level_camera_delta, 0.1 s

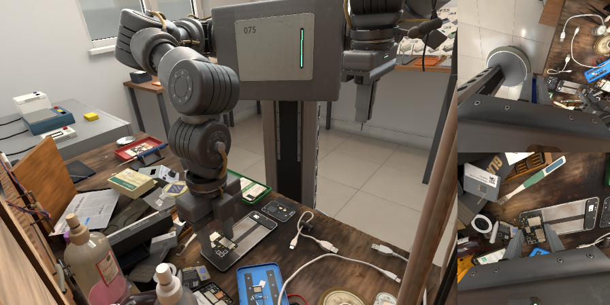R -64 382 378, 0 100 0, 72 0 70, 43. L 234 207 492, 0 100 0, -73 0 -69, 8. Base. Camera 425, -5 47 88, 99 11 0

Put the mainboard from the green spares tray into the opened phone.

R500500498500502500494 L500500500500500500492 B500500500
